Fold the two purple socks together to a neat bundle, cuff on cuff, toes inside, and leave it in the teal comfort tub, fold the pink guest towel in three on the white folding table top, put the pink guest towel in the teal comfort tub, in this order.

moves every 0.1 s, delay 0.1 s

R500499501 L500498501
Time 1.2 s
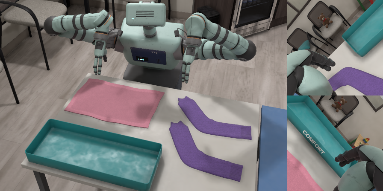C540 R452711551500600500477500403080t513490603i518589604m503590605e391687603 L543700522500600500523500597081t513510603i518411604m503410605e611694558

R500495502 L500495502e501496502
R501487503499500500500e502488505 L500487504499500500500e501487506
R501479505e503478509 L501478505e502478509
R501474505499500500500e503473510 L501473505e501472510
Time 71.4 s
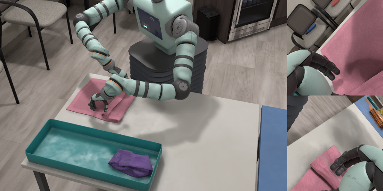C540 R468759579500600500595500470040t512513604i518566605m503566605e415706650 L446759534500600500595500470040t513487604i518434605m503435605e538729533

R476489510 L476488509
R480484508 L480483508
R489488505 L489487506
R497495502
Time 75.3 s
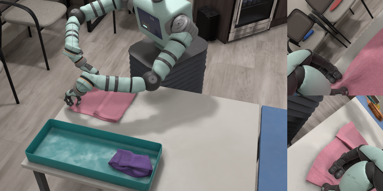C540 R433764592500600500594500465015t513527603i518554604m503557603e407709669 L415764547500600501594500465013t514471602i518448604m503444604e508727546

R503501500m500497500 L503500499
R503501500i500496500m500497501 L503500500t500496499i500504499m500503500
R503502500t501507498i500495499m500497500 L504500500t500495499m500503500
R503502500 L504501499i500505499
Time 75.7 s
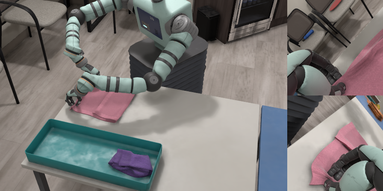C540 R434764591500600500594500465006t513532602i518549603m503552603e407710669 L416765547500600500594500465005t514466601i518450603m503448603e509728545

R504502500t501508498i499496499m500498501 L504502499t500494499m500503500
R504502499i499495499m500498501 L504502499t500494498i499506499m500503500
L504502499i499507499
Rt501508497m500499500 Lt500494498m500503500
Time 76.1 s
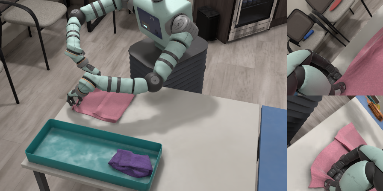C540 R435765591500600500594500465003t513533602i517548603m503549603e407710668 L417765546500600501594501465003t514465602i517450604m503450604e510728544

R501501500t501509497i500494498m500499500 Lt500493498i500508498m501503500
L501502499m501504499
Lt500492497i500508497
Rm500498500 Lt500491497
hold
Rt501510497
Lm500504499
R502496500 L504496499
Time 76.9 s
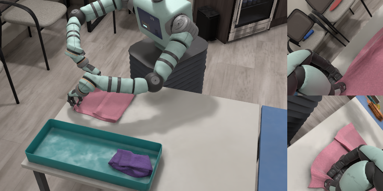C540 R435764591500600500594500465002t513533602i517548604m503548603e407710668 L417764546500600501594501465002t514465602i518451604m504451604e510728544

R506486498i500493498 L508485497i500509497
R511475496500499500500 L511474495
R516467496t501510496m500497499 L515466495499500500500
R521467494t501511496i499492497 L521466494t500490496i499509497m500504498
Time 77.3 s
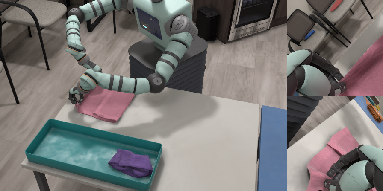C540 R438757589500600500594500465002t513533603i518548604m503548604e407707667 L421757544500600500594500465002t514466603i518451604m504452604e513726541

R527470491 L527470491
R532475488 L531476488
R535480487 L534480486
R537488486 L536488486
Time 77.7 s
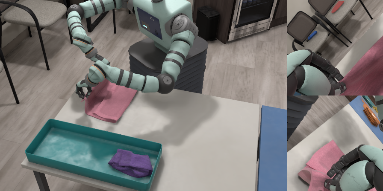C540 R450745585500600500594500466002t513533603i517548604m503548604e408700661 L433745540500600499594500465002t514466603i518452605m504452604e522722534

R538497486 L538497487m500504499
R536506488 L536506488
R532513489e513507479 L531513488
R527518491 L526518490t500489496i499509497m500504498
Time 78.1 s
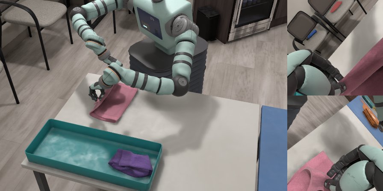C540 R466746579500600500594500466002t513533603i517548604m503548604e413699652 L448746534500600499594500465002t514466603i518452605m504452605e537721530

R523521492 L523521492
R518520494t501508497i500494498m501499499 L518520495t500492497i500507498m500502499
R514517497t500497500i501503500m500506501 L514518496t499503500i500497499m500494500
R510511499t500485501i501514501m500513501 L510511497t499516502i501487501m500485501
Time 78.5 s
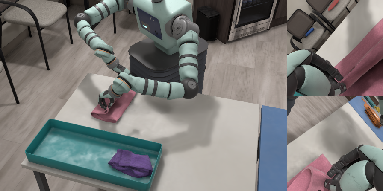C540 R476755575500600500594500466003t513533603i517548604m503549604e418704645 L457755531500600500594500465002t514466603i517452605m503452605e548726530

R508504499t500480502i500517501m500516501 L508504498t499520501i500483500
R507500498i500515501 L507500499t499519501m500487500
R507499498i500507500 L507499499t500510500m500493500
R507499499 L507499499t500504500e503503502
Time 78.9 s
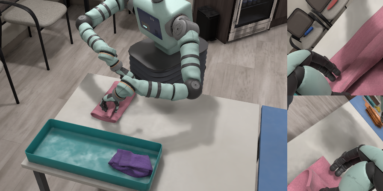C540 R479758574500600500594500466036t513515605i518565605m503564605e420706643 L461757529500600500594500465036t513485604i518436605m503437605e552727531

R508499498 L508499498
R513499496 L513499496
R520498494 L520498493
R525497492 L525497492
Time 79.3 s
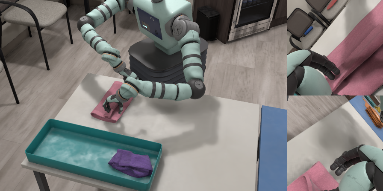C540 R484758572500600500594500466040t513513605i518566605m503565605e423706640 L466758528500600500594500465041t513487604i518434605m503434605e556727531

R527495492 L527495492
R524491492 L525491492
R521486493 L521485493
R515486496 L514486495
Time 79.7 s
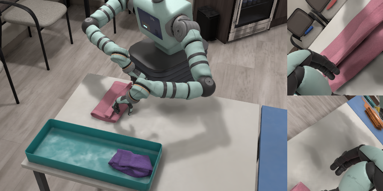C540 R495755568500600500594500466040t513513605i518566605m503565605e430705633 L477755524500600499594500465041t513487604i518434605m503434605e566723531

R507492499 L506492499
R501497501
hold
hold
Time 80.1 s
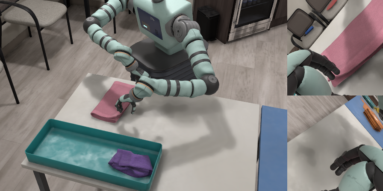C540 R498753567500600500594500466040t513513605i518566605m503565605e432703631 L479753523500600500594500465041t513487604i518434605m503434605e570720531

hold
hold
R500498502
hold
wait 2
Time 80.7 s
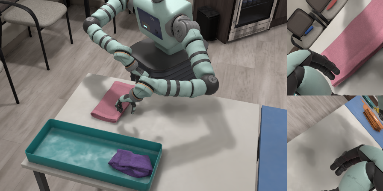C540 R498753567500600500594500466040t513513605i518566605m503565605e432703631 L479753523500600500594500465041t513487604i518434605m503434605e570720531

R495498504500508500500t500495500i500505500m500505500 L496498502500494500500t500505500i500495500m500495500
R491498507500515499500t500493500i500507500m500507500 L490497503500489499500t500507500i500493500m500493500
R490498508499518498500e484490512 L488496504499487498500
R491497508499518498500 L488497503499486498500
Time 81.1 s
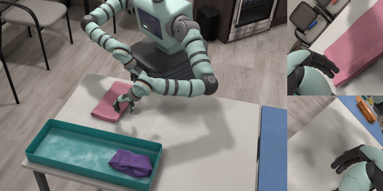C540 R495753569501600500588499452049t513508605i518571605m503570605e429701634 L477752523502600500597498476050t513492604i518430605m503429605e568720531

R491497508499518499500 L488497503499486499500
R491498508499518499500 L489497503500486499500
R491497507499518499500 L489497504500486499500e487504499
R491497508499518499500 L488497504500487499500
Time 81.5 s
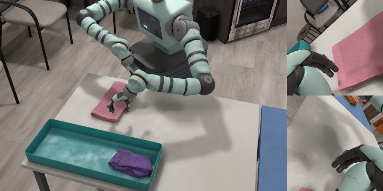C540 R491752572503600498571497430053t513506605i518572605m503572605e422696638 L472752524504600500600496497054t513494604i518428605m503427605e565719529

R491498508499518499500 L488497503500487498500
R491498508499518499500 L488497503499486498500
R491498508498518499500 L488497504500486499500
R491498507498518499500 L489497504500486499500
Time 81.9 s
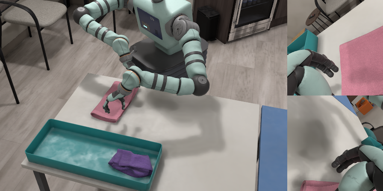C540 R487751574503600495549494413054t513506605i518572605m503572605e419694642 L466751525507600501598493518054t513494604i518428605m503427605e559720529

R492498507499518499500 L489498503500487499500
R491499508499518500500 L488498503500487499500
R491499507498518500500 L488499503500486498500
R491501507498518500500 L489500504501486498500
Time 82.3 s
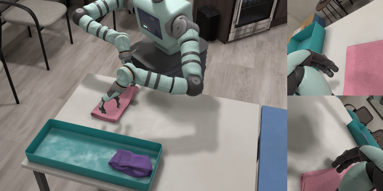C540 R483751577502600492524492403054t513506605i518572605m503572605e416698646 L461751526508600503592491538054t513494604i518428605m503427605e552720528

R491503508498518500500 L489502504501487499500
R492504508498518500500 L488503503500487499500
R492506507499518500500 L488506503500486499500
R491508507499518500500 L489509504501486499500
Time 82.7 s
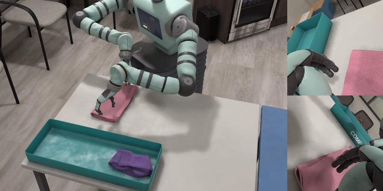C540 R478753579500599489496489401054t513506605i518572605m503572605e416702647 L456753526510599506582488556054t513494604i518428605m503427605e545720528

R491510507498518501500 L489510503501487499500
R492510507498516501500 L489509503500488499500
R496506505499510501500 L494505503500492499500
hold
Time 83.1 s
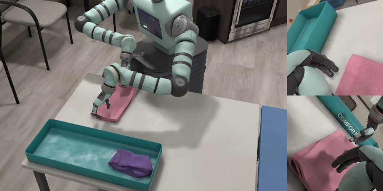C540 R474758582497599487472486405054t513506605i518572605m503572605e418708647 L451758527510599510570486570054t513494604i518428605m503427605e537723530

hold
hold
R500505500 L500504500
R500516499 L499513500500500501500
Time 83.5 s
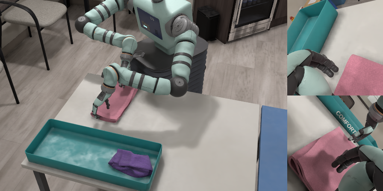C540 R474758582496599487471486405054t513506605i518572605m503572605e418709646 L451758527510599510569486571054t513494604i518428605m503427605e536723530

R501518499 L499511500
R501511500 L499500500
R500505501
R500504501 L501499501
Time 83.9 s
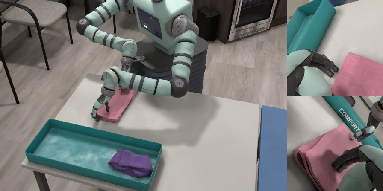C540 R475764581496599487471486405054t512506605i518573605m503572605e419713647 L450762527509599510569486571054t513494604i518428605m503427605e537725531

R500502501499500500500t500501500i500498500 L501501501500500499500t500497500i500502500m500501500
R499502500498500500500t501507500i500495500m500498500 L501501501501500498500t500492500i500505500m500502500
R499502499497500501500t501513499i500491500m500496500 L502499502502500498500t500495500m500505500
R499501498496500502500t501522498i500487499m500494499 L502498503502500498500t500495500m500502500
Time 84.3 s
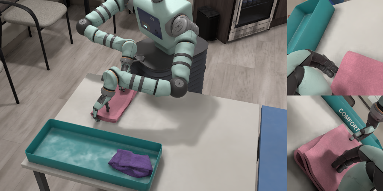C540 R474763581496599486471486405053t513506604i518571605m503571605e419713647 L451763527511599511569484571048t513490604i518431605m503429605e536725531

R499501498496500501500t501520498i500487499m500493500 L502498503502500498500t500491499i500506500m500504499
R499500499497500501500t501520496i500485498m500490499 L502498503502500498500t500497500i500503500m500504500
R500500499497500501500t501515496i499486497m500490499 L502499503502500498500t500496500i500505500m500505500
R500501499497500501500t501510497m500491499 L503499504502500498500m500504500
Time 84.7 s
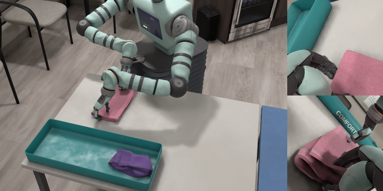C540 R474764579494598481471480406019t514529602i518559604m503562604e419714647 L452763528514598515568480570038t513484604i518435605m503433605e536724531

R500501500497500501500i500490498m500493499 L503499504502500498500t500497500i500504500m500505500
R499500500497500501500t500501500i500493499m500496500 L502500503502500498500t500497500i500504500m500505500
R499500499497500501500t500506498i500491498m500495499 L502500503502500498500t500497500i500504500
R499501498497500501500t500507498i500491498 L502499503502500498500t500497500i500504500m500505500
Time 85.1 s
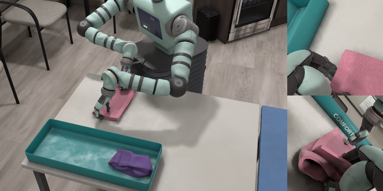C540 R474764578493597476472475407010t514531601i517554604m503556604e420716648 L453763529517597518568476569030t513482604i518440605m503439605e536724531

R499501498497500501500t501510497i500490498m500495500 L502500503502500498500t500496500i500504500m500505500
R499501499498500500500t501511496i500490497m500495499 L502500503502500498500i500504500m500505500
R499501498498500500500i499490497 L502499503502500498500t500496500i500504500m500505500
R499501498497500501500t501512496i499489497m500495499 L503500503502500498500t500496500i500504500m500505500
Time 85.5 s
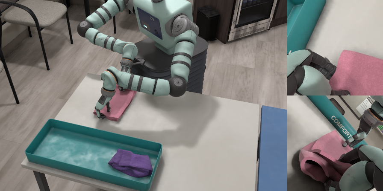C540 R473764577492596473472471408007t514532601i518552604m503553604e420717648 L454763530520596521567472569022t513479604i518445605m503444605e535724531

R499501498497500501500 L503500503502500498500t500496500i500504500m500505500
R499501498497500501500t501513496i500489496m500495499 L502499502502500498500t499496500i500504500m500505500
R498501498497500501500i500488495m501494498 L502500503502500498500t499496500i500504500m500505500
R498501498498500501500 L502500503502500497500t499496500i500504500m500506500
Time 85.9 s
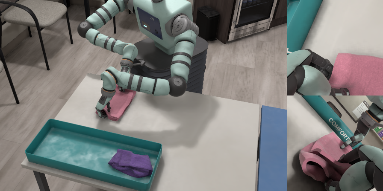C540 R473764576491594468473467410006t514533602i517551605m503553604e420718649 L455763531522595524566467568014t513475605i517449605m503449606e535723531

R499501498498500501500t501513495i499488496 L502500502t499495500i500504500m500506499
Lt499494500i500505500m500507499
Rt501513495 L501500502t499498499i500505500m500507499
Ri500487495m500493498 L501500502i500506500m500507499
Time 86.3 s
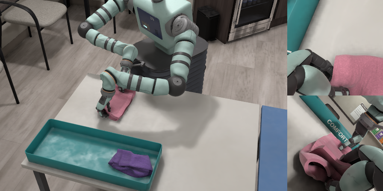C540 R473764575490593466473464411006t514533602i517551605m504552604e420719649 L455764532524594525565465567010t514475606i518451606m503453606e534723531

Li500508499m501508499
Rt501514495 L501501501i500508498m501507499
Lt500491498i500506498m501504498
Lt500481495i499510496m500506496
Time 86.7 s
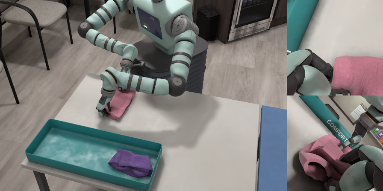C540 R472764575489593466473464411006t514533602i518551605m504552605e420719649 L455764532525594525565465567009t514479605i518456606m503458607e534723531

Ri499487495 Lt501473491i498514493m501508494
Rt501514494 Lt501472490i498515493
hold
hold
hold
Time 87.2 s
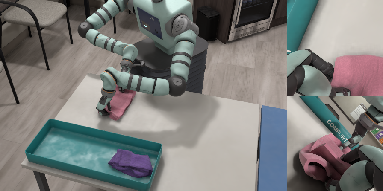C540 R473764575489593466473464411006t514533602i517551605m504552605e420719649 L456764532525594525565465567006t515477605i518459605m506458606e534723531

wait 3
R500493501 L500492501
R500485501 L500484501
R500480500 L500480501m498508496
R501478501m500493497e497487497 L501477501
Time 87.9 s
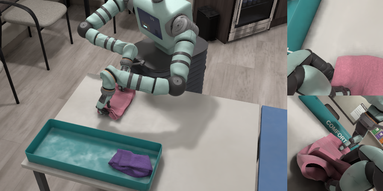C540 R472761575490593466473464411005t514533602i517551605m504552605e420718649 L455761532525594525565465567005t515476605i518459605m506459605e534721530

R501478502 L501478502
R500481502 L501481502i498514493
R500489502 L500488501
R500495501
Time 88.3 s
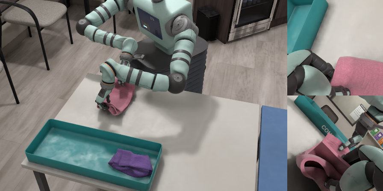C540 R472753575490593466473464411005t513533602i517551605m504552605e419713648 L456753532524594525565465567005t515476605i518459605m504459605e534716528

Ri500486495
hold
hold
Rt501515494
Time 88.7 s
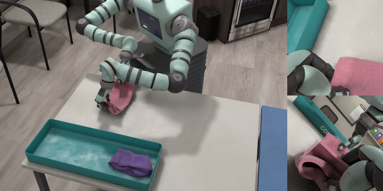C540 R472752575490593466473464411005t514533602i518550605m504552605e419713648 L455752532524594525565465567005t514476605i517459605m504459605e533715528

hold
L500498502
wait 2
R496487501 L498487501500499501500
R489475501500500501500e491480503 L496474501499499502500
R480469501501499502500e486471509 L492469502497498504500
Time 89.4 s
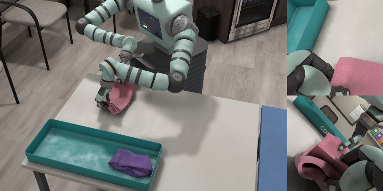C540 R472750574490593466473464411005t514533603i519550605m504552605e418712648 L455750532524594525565465568005t514476605i517459605m504459605e533714528

R472468500501499502500e483469516 L488469502495497506500
R463469499501499503500e481469522 L485469501494497508500t501474490
R457471499501498504500e481471527 L483471501493496509500
R454472499501498504500e483473530 L481473500492495509500
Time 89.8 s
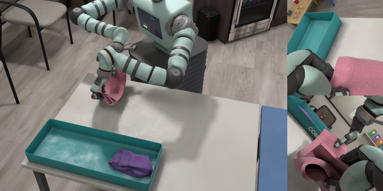C540 R459737574487594467475465410005t514533603i519550605m504552605e411698654 L450737532515597520565475572005t514476605i517458605m504459606e530708527

R454473499501498503500e487474529 L481473501492496509500m501509495
R454473499501499504500 L481473502492496509500
R454473500501499504500 L481473501492496509500
R454473499501498504500m500493497 L481474501492496509500
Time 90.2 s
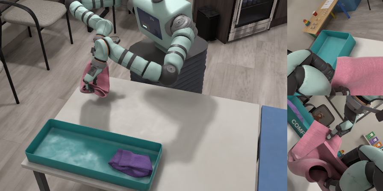C540 R439726572483593469480465408005t514533603i519550605m504552605e405687666 L441726531501600509562493578004t515475605i517458605m507459606e524704528

R455473499501498504500 L482474501492496509500
R455473499501499504500 L482474501491496509500
R456474499501499504500 L482475501491497509500
R463478499501498504500 L485479501493497507500
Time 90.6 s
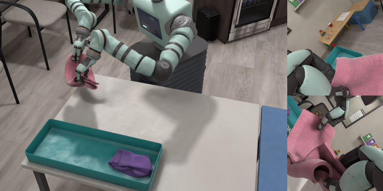C540 R418714571478593470484466407005t514533603i519550605m503551605e403679675 L431715530488599496557511581004t515475605i517458605m507458606e517701530

R472482500 L489483501494498505500
R484489500500500502500 L494490501496499503500m497509495
hold
L502498500500500501500
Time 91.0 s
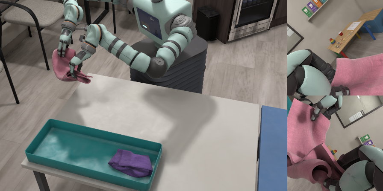C540 R405707571475592470487467407005t514533603i519550605m503551605e403675678 L426708530480597487553522582004t515474605i517458605m506458606e513698532

R502499501
Li499516493
Lt501475491
hold
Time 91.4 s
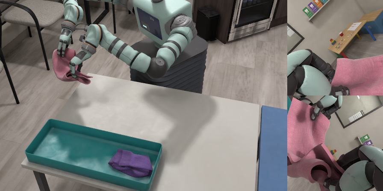C540 R405707571475592470487467407005t514533603i519550605m503551605e403675678 L426708530480597487553522582003t514474605i517457606m502459606e513699531

R502499501 Lm503509495
Lt501474490i499517492
hold
hold
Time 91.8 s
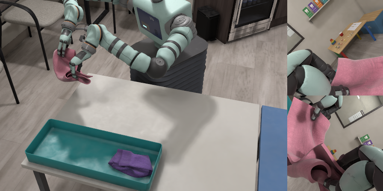C540 R405707571475592470487467407005t514533603i519550605m503551605e403675678 L426708530480597487553522582003t514474605i517458605m502460606e513699531

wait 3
B501498503
B504494512
R500499501 B508489525
B512483538
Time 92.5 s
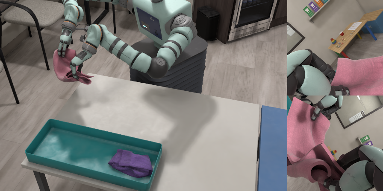C540 R406707569475592470489466406005t514533603i519550605m503551605e402675677 L427708529480597486552523582003t514474605i517458605m502460606e514699532

B515477550
B518473560
B521470567
B523468571
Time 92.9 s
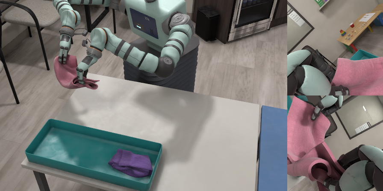C540 R409708555480592467502467406005t515533603i519550605m503551605e390675661 L436708518482597484539522589003t514474605i517458605m502460606e522699534

B524467574
B524467574
B523469570
R502498501500499500500 B521471565
